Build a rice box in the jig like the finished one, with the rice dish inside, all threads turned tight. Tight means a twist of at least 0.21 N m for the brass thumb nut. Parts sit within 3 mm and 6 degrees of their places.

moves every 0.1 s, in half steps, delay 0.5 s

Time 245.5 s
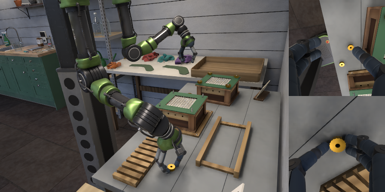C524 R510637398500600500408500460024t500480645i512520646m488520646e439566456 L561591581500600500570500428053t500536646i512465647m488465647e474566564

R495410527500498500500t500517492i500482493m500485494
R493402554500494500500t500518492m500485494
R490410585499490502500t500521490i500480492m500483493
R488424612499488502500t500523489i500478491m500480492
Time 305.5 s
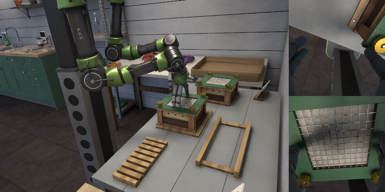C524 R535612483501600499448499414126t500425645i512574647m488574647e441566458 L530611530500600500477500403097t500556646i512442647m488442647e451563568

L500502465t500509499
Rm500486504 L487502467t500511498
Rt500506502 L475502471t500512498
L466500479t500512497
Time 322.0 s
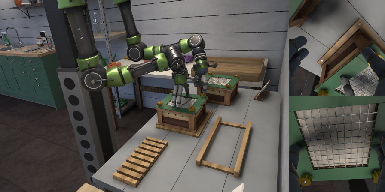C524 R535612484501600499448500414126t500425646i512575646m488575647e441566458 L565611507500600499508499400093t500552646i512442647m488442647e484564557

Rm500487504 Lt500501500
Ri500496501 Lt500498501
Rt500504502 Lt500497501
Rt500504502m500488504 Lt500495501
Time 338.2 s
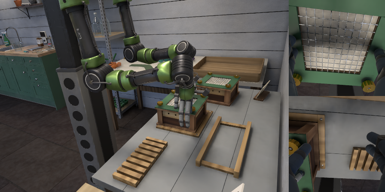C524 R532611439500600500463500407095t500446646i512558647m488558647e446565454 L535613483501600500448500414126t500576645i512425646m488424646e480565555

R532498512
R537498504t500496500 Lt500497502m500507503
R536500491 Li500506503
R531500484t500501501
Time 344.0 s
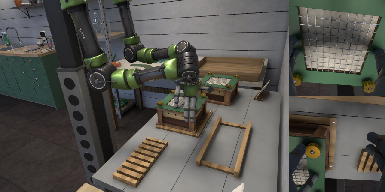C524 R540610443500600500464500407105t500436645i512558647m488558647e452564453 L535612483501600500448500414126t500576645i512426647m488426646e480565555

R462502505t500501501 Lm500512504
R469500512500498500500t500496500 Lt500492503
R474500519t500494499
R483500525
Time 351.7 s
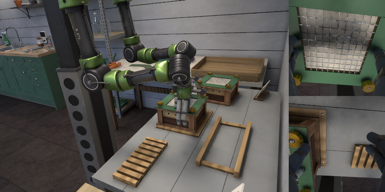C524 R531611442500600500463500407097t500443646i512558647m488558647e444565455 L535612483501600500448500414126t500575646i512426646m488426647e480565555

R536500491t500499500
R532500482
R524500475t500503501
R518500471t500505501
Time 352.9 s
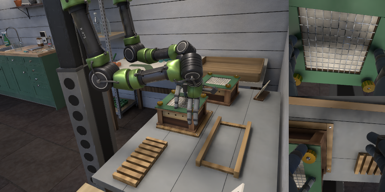C524 R542611440500600500463500407100t500440646i512558647m488558647e454564452 L535612483501600500448501414126t500575645i512426647m488426647e480565555

Rt500499500 Li500503501
hold
R502502501
Lm500509503
hold
R502500501
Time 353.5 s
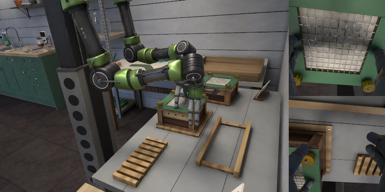C524 R542611439500600500463500407100t500441645i512558647m488558647e455564451 L535612483501600500448500414126t500575645i512426646m488426647e480565555

Li500503502
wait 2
R500484500
R500468500
R502454501
R499450502500502500500 Li500504501
R481458507500508500500
R457466516499518497500
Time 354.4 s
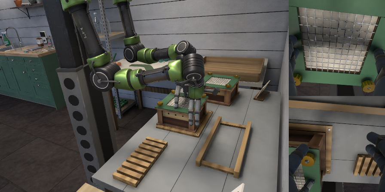C524 R542610439500600500463500407100t500441646i512558647m488558647e455564451 L535612483501600500448500414126t500575645i512426647m488426646e480565555

R425466527500526496500 Lt500495503
R402456534499530495500 Lm500509504
R387446539497526493500
R385444543496516495500 Lt500495502
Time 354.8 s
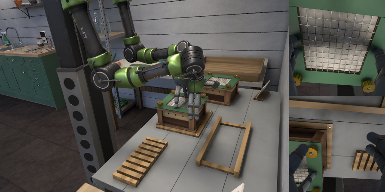C524 R542602439500600500462500407100t500441646i512558647m488558647e455564451 L535612483501600500448500414126t500575645i512426647m488426646e480565555

R399454544495500497500
R416470543493484500500 Lm500509503
R440496545492470505500 Lt500496501
R456520553496462507500
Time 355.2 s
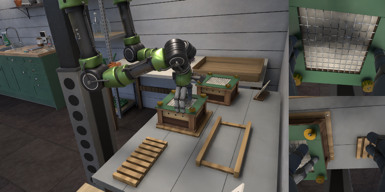C524 R527595444503600499448501415100t500441646i512558647m488558647e439566457 L535612483501600500448500414126t500575646i512426647m488426647e480565555

R469546567502462508500
R474560578506468509500 Lm500509503
R477560573509478508500
R483550560509488505500
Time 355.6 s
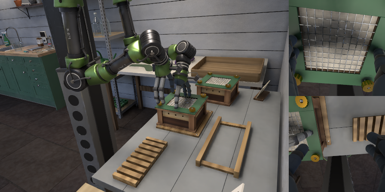C524 R511589452505600495453498412100t500441646i512558647m488558647e423564461 L535612483501600500448500414126t500575646i512426646m488426647e480565555

R487544537 Li500503502
R494540517
R500530504
hold
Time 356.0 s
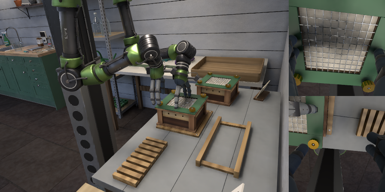C524 R507597462502600497470497405100t500441646i512558647m488558647e419564461 L535612483501600500448501414126t500575645i512426646m488426647e480565555

Lm500509502
Li500503501
R502500501
Lm500508503
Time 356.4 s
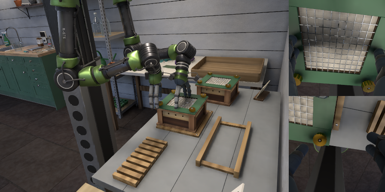C524 R504605469500600500473500404100t500441646i512558647m488558647e415563459 L535612483501600500448500414126t500575645i512426647m488426647e480565555

R502506501
R503516502502500501500
R503524502 Li500504501
R503530502
R507526492 Lm500508504
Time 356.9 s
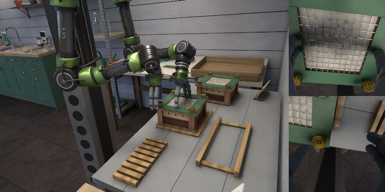C524 R505605469500600500473500404100t500441646i512558647m488558647e415563459 L535612483501600500448500414126t500575645i512426647m488426646e480565555

R512516477
R516506465
R517502464
R513500466
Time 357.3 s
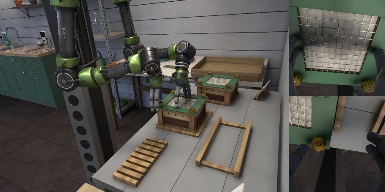C524 R505609469500600501473500404100t500441646i512558647m488558647e415563459 L535612483501600500448500414126t500575645i512426646m488426646e480565555

R505500465t500505501
R492500467t500507501
R480502471t500508501
R470502480t500509501 Lm500508502
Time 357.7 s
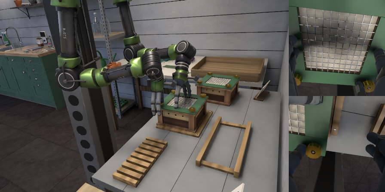C524 R507611465500600501473501404104t500437645i512558647m488558647e418563460 L535612483501600500448501414126t500575645i512426646m488426647e480565555

R464502490t500507501
R460502501
R463500511t500500501
R471500517t500497500
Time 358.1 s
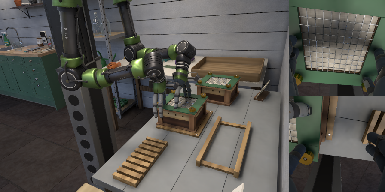C524 R507610459501600501472501404102t500439645i512558647m488558647e419564462 L535612483501600500448501414126t500575645i512426646m488426647e480565555

R481500524t500496500 Li500503502
R490500529t500495500
R499500532t500494499
R509500531t500492499
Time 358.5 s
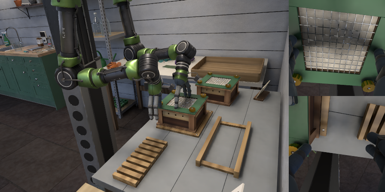C524 R501611458500600501472501404095t500446646i512558647m488558647e414562464 L535612483501600500448500414126t500575645i512426646m488426646e480565555

R520500529
R529500522t500493499 Lm500509504
R537500513500502500500t500494498 Li500504501
R539500500
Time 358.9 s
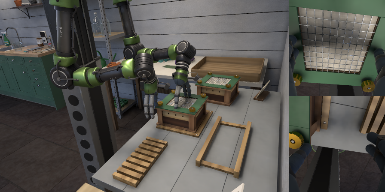C524 R498611462500600500473500404095t500446647i512558647m488558647e411561464 L535612483501600500448500414126t500575645i512425647m488426646e480565555

R538500491
R532500482t500502500
R522500476t500503501
R513500471t500505501
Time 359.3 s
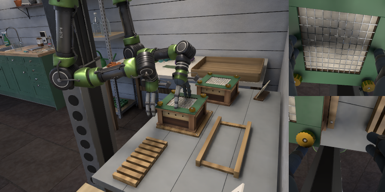C524 R501611467500600500473500404103t500438645i512558647m488558647e412562461 L535612483501600500448500414126t500575645i512426647m488426647e480565555

R502502469t500506502
R493502470t500508502 Lm500508503
R482502473t500509502
R472502481t500510502
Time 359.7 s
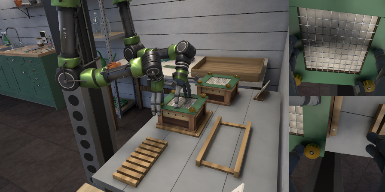C524 R507611464500600500472500404106t500435644i512558647m488558647e418563460 L535612483501600500448501414126t500575645i512426647m488426647e480565555

R464502490
R460502501t500505501 Lm500508502
R462502509t500501500
R471500517t500498500
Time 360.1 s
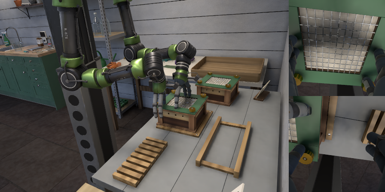C524 R508610460500600501472501404105t500436645i512558647m488558647e419564461 L535612483501600500448501414126t500575645i512426647m488426647e480565555

R480500525t500496499
R490500529t500494499
R499500532t500493499
R509500531t500492499
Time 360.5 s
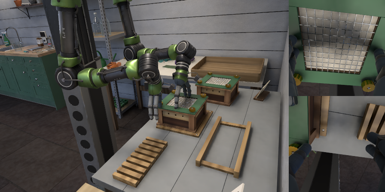C524 R501611458500600501472501404095t500446646i512558647m488558647e414562464 L535612483501600500448500414126t500575645i512426646m488426646e480565555

R520500529t500491499 Lm500509504
R529500522t500492498 Li500504502
R537500513t500493498
R541500501
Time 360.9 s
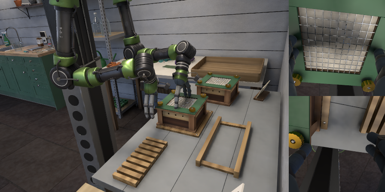C524 R498611462499600500472500404095t500446646i512558647m488558647e410561463 L535612483501600500448500414126t500575645i512426646m488426646e480565555

R537500492t500499500
R531500484t500502501
R522500476t500504501
R513500471t500505501
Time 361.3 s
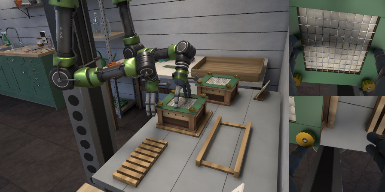C524 R502611466499600500473500404104t500437645i512558647m488558647e412562461 L535612483501600500448500414126t500575645i512426647m488426647e480565555

R502502469t500506501
R493502470t500507501
R482502473t500509502
R470500480t500509502
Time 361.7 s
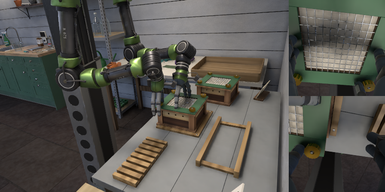C524 R507611464500600500472500404106t500435644i512558647m488558647e418563460 L535612483501600500448500414126t500575645i512426647m488426647e480565555

R462502489t500508502
R460502501
R463502511
R473500518t500498499 Li500504501
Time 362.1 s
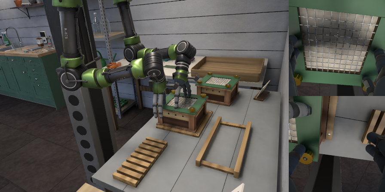C524 R507611459500600501471501404103t500437645i512558647m488558647e419564462 L535612483501600500448501414126t500575645i512426647m488426647e480565555

R481500524t500497499
R490500529t500495499
R499500532t500494499
R509500531t500492499 Lt500496502
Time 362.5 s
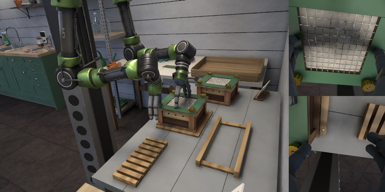C524 R501611458500600501472501404095t500446647i512558647m488558647e414562464 L535612483501600500448500414126t500575645i512426647m488426647e480565555

R520500529t500491499
R529500522t500491499 Lm500509502
R537500513t500492498
R535500505
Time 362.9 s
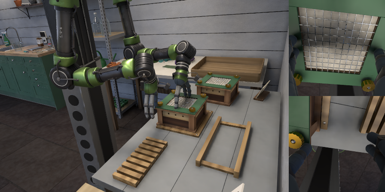C524 R498611462499600500472500404094t500447646i512558647m488558647e410561463 L535612483501600500448500414126t500575645i512426646m488426647e480565555

R523500500 Lm500509503
Rt500501500
Rt500503501
Rt500505501 Lt500495502i500503502
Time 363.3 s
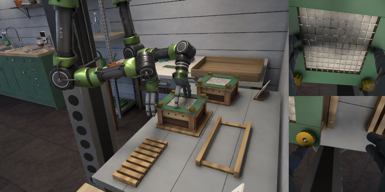C524 R501611467499600500473500404104t500437645i512558647m488558647e412562461 L535612483501600500448500414126t500575646i512426646m488426646e480565555

Rt500505501 Lm500508504
Rt500505501
Rt500505501
R505500496t500506502
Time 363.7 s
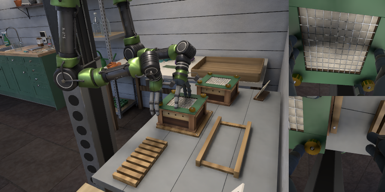C524 R504611467500600500472500404104t500437644i512558647m488558647e415563460 L535612483501600500448500414126t500575646i512426646m488426646e480565555

R515500490
R520502482t500506502
R523502474t500507501
R515502467t500508501
R505502465t500509501
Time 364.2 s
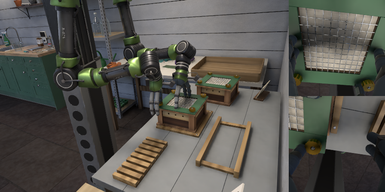C524 R504611467500600500472500404103t500438645i512558647m488558647e415563460 L535612483501600500448500414126t500575646i512426647m488426647e480565555

R492502467t500510501 Li500503501
R480500471
R470500480t500508501
R465500488
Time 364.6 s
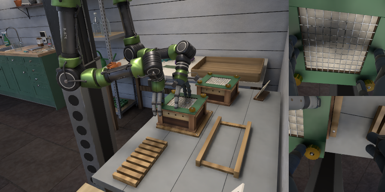C524 R508611464500600501472501404103t500438645i512558647m488558647e419564461 L535612483501600500448500414126t500575646i512426647m488426647e480565555

R463502499t500501500 Li500503501
R467500508t500496500
R474500517t500494499
R481500524t500494499
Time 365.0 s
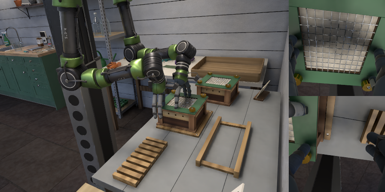C524 R506610458500600501471501404095t500446646i512558647m488558647e418563462 L535612483501600500448500414126t500575646i512426647m488426647e480565555

R490500529t500494499 Lm500508502
R499500532t500492499
R509500531t500491499 Lt500496501
R520500529t500491499 Li500504501m500509503
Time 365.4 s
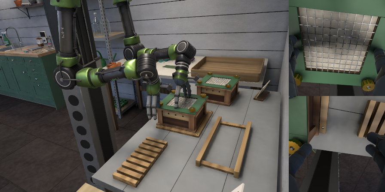C524 R500611459500600500472500404094t500446646i512558647m488558647e413562464 L535612483501600500448500414126t500575646i512426647m488426647e480565555

R531500521
R537500513t500495499
R538500502
R535500493t500501500
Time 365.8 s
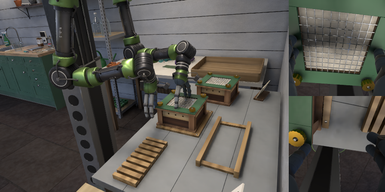C524 R498611464499600500473500404097t500444646i512558647m488558647e410561462 L535612483501600500448500414126t500575646i512426646m488426646e480565555

R529500483t500502500
R522500476t500504500 Lm500509504
R513500471
R502502469t500506501 Lt500495503i500504502
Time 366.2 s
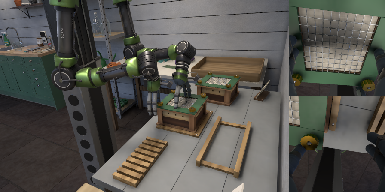C524 R503611467499600500473500404105t500436645i512558647m488558647e414563460 L535613483501600500448500414126t500575645i512426646m488426646e480565555

R493502470t500507501
R482502473t500509502
R472502481t500510502
R462502489t500509502
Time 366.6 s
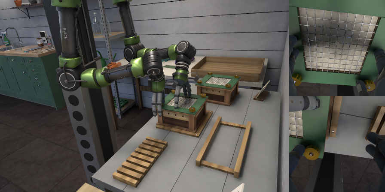C524 R508610463500600501472500404106t500435644i512558647m488558647e419564461 L535612483501600500448501414126t500575645i512426646m488426647e480565555

R460502501
R461502511t500501501
R471500517t500497500
R479500523t500495499 Lt500495501
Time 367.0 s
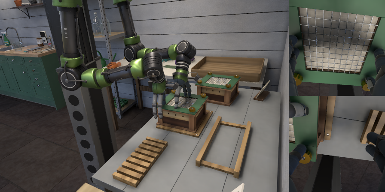C524 R507610458500600501471501404100t500441645i512558647m488558647e418563462 L535612483501600500448501414126t500576646i512426647m488426647e480565555

R490500529t500494499
R499500532t500493499
R511500532t500491499 Lm500509503
R520500529t500491498
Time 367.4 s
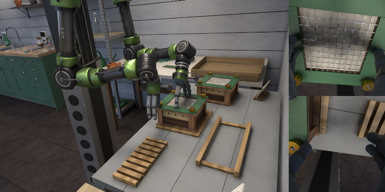C524 R500611459500600500472500404094t500447647i512558647m488558647e413562464 L535612483501600500448500414126t500575646i512426647m488426647e480565555

R529500522t500491498
R537500513
R538500502
R536500491
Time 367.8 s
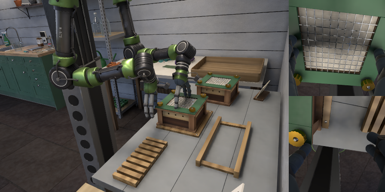C524 R498611464499600500473500404096t500445646i512558647m488558647e410561462 L535612482501600500448501414126t500575645i512426646m488425647e480565555

R531500484t500502500 Lt500495503
R523500477t500503501
R515500472t500505501 Lt500495503m500509503
R502502469t500506501 Lm500509503
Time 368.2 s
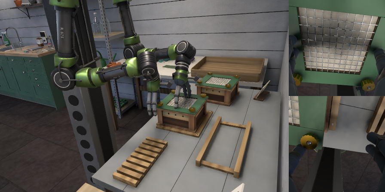C524 R503611466499600500473500404105t500435644i512558647m488558647e414563460 L535612483501600500448501414126t500575645i512426647m488426647e480565555

R493502470t500507502
R482502473t500508502
R470502480t500509502
R462502489t500508501
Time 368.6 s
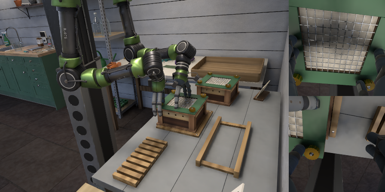C524 R507610464500600501472500404106t500435644i512558647m488558647e418563460 L535612483501600500448500414126t500575646i512426647m488426647e480565555

R460502501 Lt500494502
R461502511 Li500503501
R471500517t500498500
R481500524t500497500
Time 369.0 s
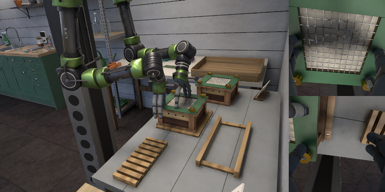C524 R507610458500600501471501404100t500441646i512558647m488558647e418563462 L535612483501600500448500414126t500576646i512426647m488426647e480565555

R490500529t500495500
R499500532t500494499
R509500531t500492499 Li500504502
R520500529t500492499
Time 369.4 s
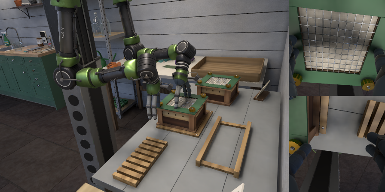C524 R500611459500600500472500404094t500446646i512558647m488558647e413562464 L535612483501600500448500414126t500575646i512426646m488426646e480565555

R530500523t500491498
R537500513t500492498 Lm500510504
R541500501 Lt500495501
R538500491
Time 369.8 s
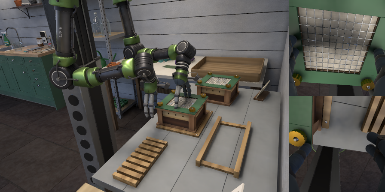C524 R498611464499600500473500404095t500446646i512558647m488558647e410561462 L535612483501600500448500414126t500575646i512426646m488425646e480565555

R535500488t500501500
R534500490t500503501 Lt500495502
R529500494t500504501
Rt500504501
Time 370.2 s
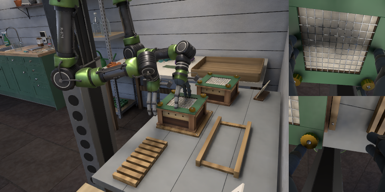C524 R503611467499600500473500404105t500436644i512558647m488558647e414562460 L535612483501600500448500414126t500575645i512426647m488426647e480565555

R510500499 Li500505502
Lt500495503
hold
Rt500501500
